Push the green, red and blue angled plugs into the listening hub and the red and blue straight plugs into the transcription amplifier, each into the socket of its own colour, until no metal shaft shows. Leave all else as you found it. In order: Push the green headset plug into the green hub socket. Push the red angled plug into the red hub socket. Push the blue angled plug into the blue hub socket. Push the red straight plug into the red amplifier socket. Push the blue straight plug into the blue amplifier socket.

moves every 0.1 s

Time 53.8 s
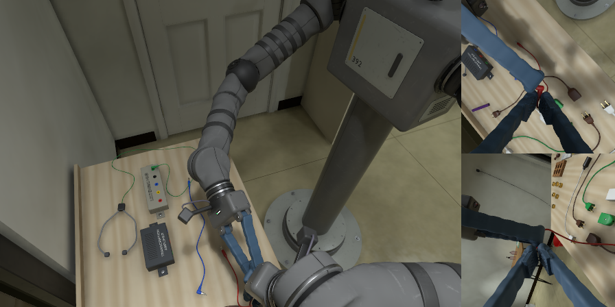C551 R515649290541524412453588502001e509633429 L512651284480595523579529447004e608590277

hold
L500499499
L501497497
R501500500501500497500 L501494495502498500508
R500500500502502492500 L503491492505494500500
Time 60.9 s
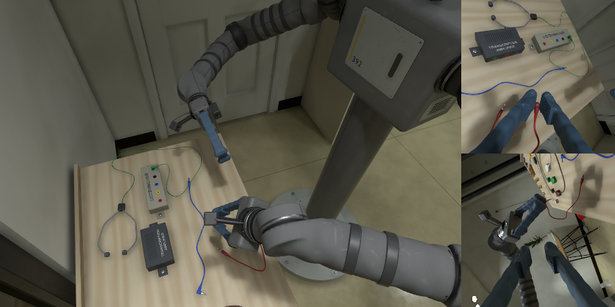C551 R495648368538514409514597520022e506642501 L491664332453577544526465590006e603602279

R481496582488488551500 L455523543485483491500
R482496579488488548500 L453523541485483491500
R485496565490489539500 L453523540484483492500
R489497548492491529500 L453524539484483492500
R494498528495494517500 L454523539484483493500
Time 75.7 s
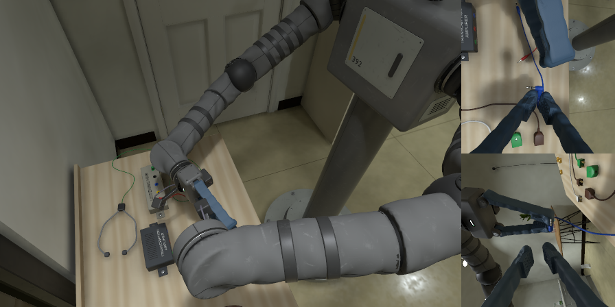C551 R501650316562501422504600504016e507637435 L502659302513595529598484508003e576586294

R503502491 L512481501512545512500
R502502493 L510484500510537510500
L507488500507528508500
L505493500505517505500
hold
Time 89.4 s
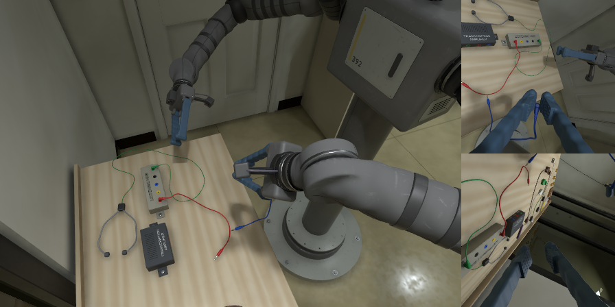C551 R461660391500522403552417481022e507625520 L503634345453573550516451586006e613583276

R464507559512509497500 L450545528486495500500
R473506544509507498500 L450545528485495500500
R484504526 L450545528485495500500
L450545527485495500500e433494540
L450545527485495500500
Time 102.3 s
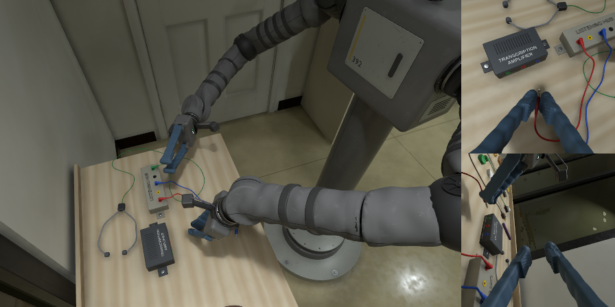C551 R457662366477492403491401511022e515653501 L476684332450585516529499596005e576586294

L491499505501517506500
hold
R500500498
hold
hold
hold
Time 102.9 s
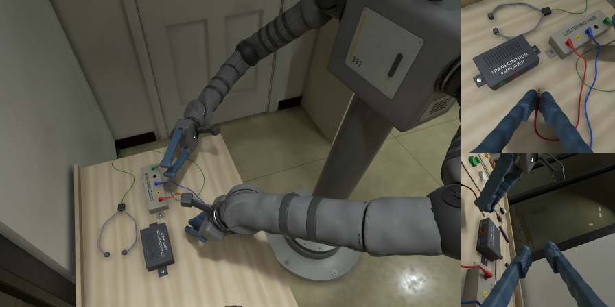C551 R458662364476489404488402514022e517656497 L475684333449583522539499592005e577590293

hold
L497504499500492499500
L494508498499483498500
L490512497499471498500e484504513
L486514495499463498500e484520514
L484516493499457500500
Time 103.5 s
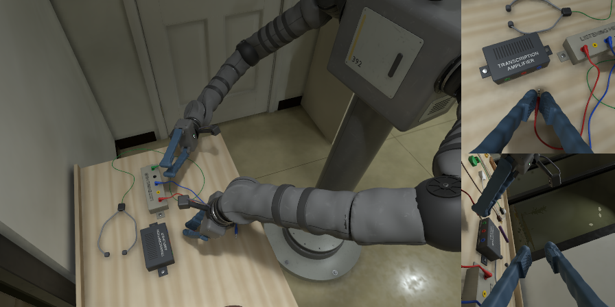C551 R458662364476489404488402514022e517656497 L473688332447585509515499599005e573591296

L481514491499456503500
L481512492499461505500
L483508494499472504500
L487505495
L490502496
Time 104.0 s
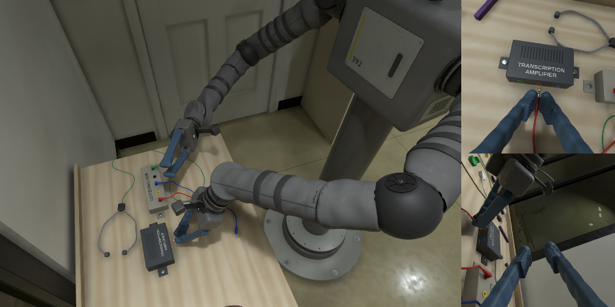C551 R458662364476489404488402514022e517656497 L466692329446583483469499595005e565599304

L493501497
L495501498500499501500
L496500499
hold
R500500500
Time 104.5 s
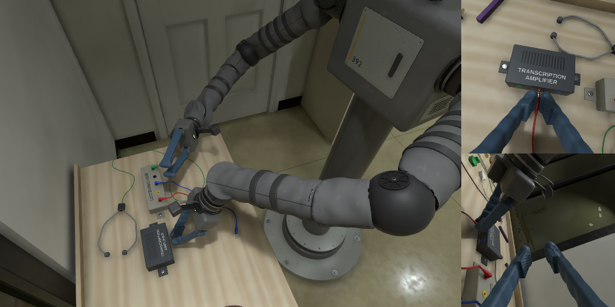C551 R458662364476489404488402514022e517656497 L464692329446582481466499594004e564600305

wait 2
L498500500
L496501499
L495501498
L494501498
hold
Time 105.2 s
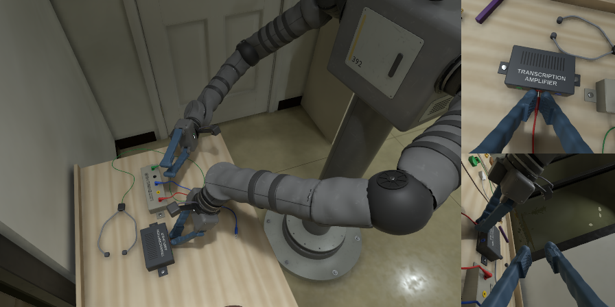C551 R458662364476489404488402514022e517656497 L463692328446582482466499594004e564600306

hold
hold
L498500499
L499500500500500500510
L499501500500500500507
hold
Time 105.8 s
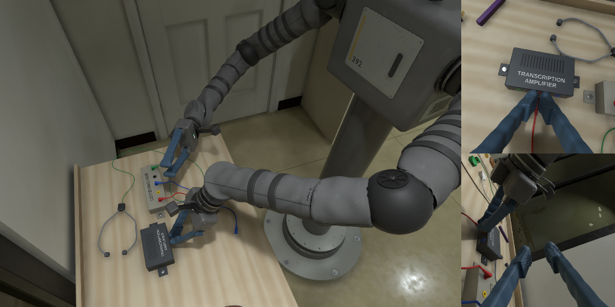C551 R458662364476489404488402514022e517656497 L463691328446582481466499594001e564600306

L500502500
hold
L500500499500500500495
hold
hold
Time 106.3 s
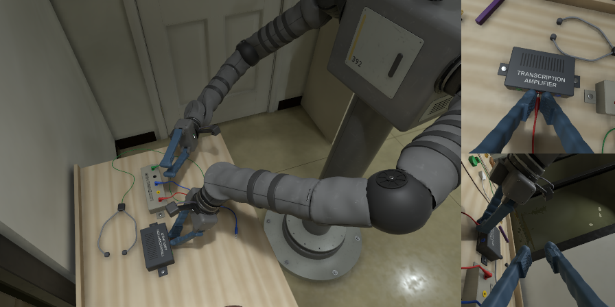C551 R458662364476489404488402514022e517656497 L463692328446582481466499594007e564600306

L500499500500500500509
hold
hold
L500500500
hold
L504503501502500495500
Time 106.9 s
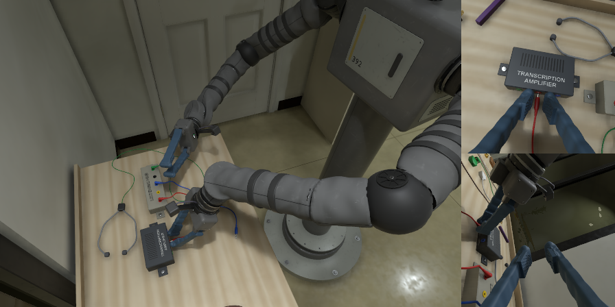C551 R458662364476489404488402514022e517656497 L463692328446582481466499594016e564600306

L510506503504499489500
L516508506506499483500
L519509507507499480500
L516508506506500483500
L510505505
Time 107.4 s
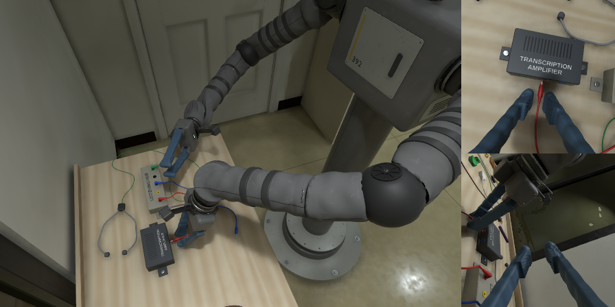C551 R458662364476489404488402514022e517656497 L468695330464592487465500594016e561599309

hold
hold
hold
L500500500500500499484
hold
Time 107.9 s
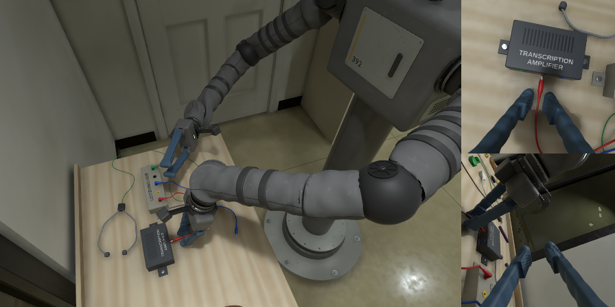C551 R458662364476489404488402514022e517656497 L469695330468594488466500594016e561599310

hold
hold
hold
hold
hold
L498500500
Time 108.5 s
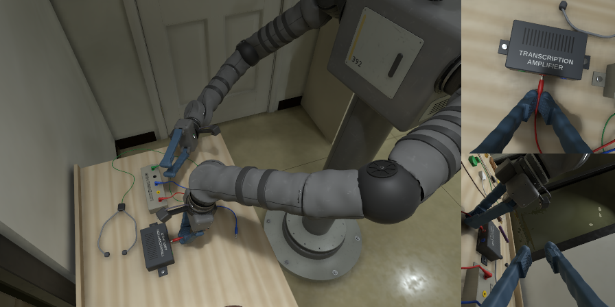C551 R458662364476489404488402514022e517656497 L469695330468594488466500594003e560599310

L496500499
L493500498
L489500496
L488499495
L488499495
